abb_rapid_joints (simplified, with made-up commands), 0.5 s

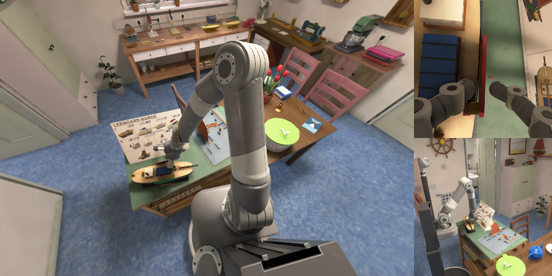R joints 4 34 35 131 26 7 -6, 425 300 111, 6 43 -90, 100 -2 6, 17, tips 0 -22 176, 30 125 157, 0 18 178, -30 125 157. Torso joints 831. Camera 12 142 869, 56 -12 -82, -20 -98 0
MoveAbsJ [4.0,33.9,34.7,131.4,26.4,7.3,-5.7], v10, fine, tool0;
g_MoveTo 17.3;
Set_thumb [0.0,-22.4,176.1];
Set_index [30.3,124.6,156.9];
Set_middle [0.0,18.2,178.2];
Set_ring [-30.3,124.6,157.1];
Set_torso [830.7];

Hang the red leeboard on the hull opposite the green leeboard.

MoveAbsJ [7.3,29.9,35.7,132.1,25.1,11.9,-7.3], v60, fine, tool0;
g_MoveTo 15.5;
Set_thumb [0.0,-20.4,176.1];
Set_index [30.3,125.0,156.5];
Set_middle [0.0,17.7,178.3];
Set_ring [-30.3,123.7,157.3];
